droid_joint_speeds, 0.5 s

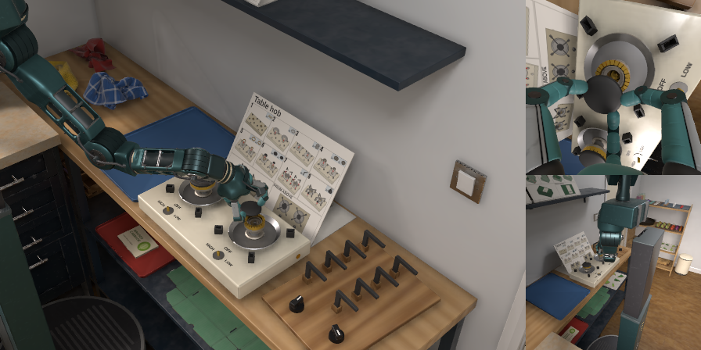R joints 63 38 66 39 -66 131, 427 -480 139, 23 -7 -97, -93 29 -24, 42, tips 0 -49 144, 17 10 135, -17 10 135. Torso joints 793. Base. Camera -404 -1516 1343, 51 59 -63, 76 -66 0

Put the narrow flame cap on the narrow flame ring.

[0.03, 0.06, -0.19, 0.02, 0.11, -0.07, 0.81, 0.000, 0.000, 0.000, 0.000, 0.000, 0.000, 0.000, 0.000, 0.000, 0.000, 0.000, 0.000, 0.000]
